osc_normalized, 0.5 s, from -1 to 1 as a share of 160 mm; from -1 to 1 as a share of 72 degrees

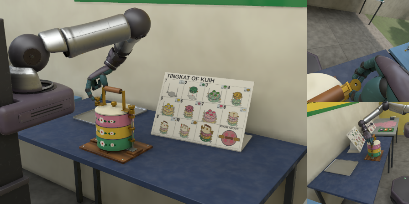R 470 154 211, -14 -11 -98, -62 79 0, 20, tips 15 29 124, 24 64 125, 6 64 126, -10 41 57, -21 41 52. Base. Camera -583 -958 659, 76 58 -30, 61 -79 -1

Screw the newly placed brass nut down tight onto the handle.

[-0.002, 0.001, 0.001, 0.002, 0.002, -0.067, 0.88, 0.000, 0.000, 0.000, 0.000, 0.000, 0.000, 0.000, 0.000, 0.000, -0.006, 0.005, -0.002, -0.001, 0.003, -0.006, 0.000, 0.000, 0.000]
